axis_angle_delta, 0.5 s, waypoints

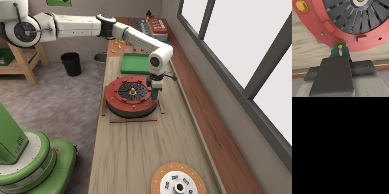R 829 78 113, 0 0 -100, -12 99 0, 13. Base. Camera 750 -564 696, 4 73 -68, 100 0 6

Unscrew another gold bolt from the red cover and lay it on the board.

position: 0.0 0.0 0.1; rotation: 0.00 0.00 1.00 57.3; gripper: 0.8
base: 0.0 0.0 0.0
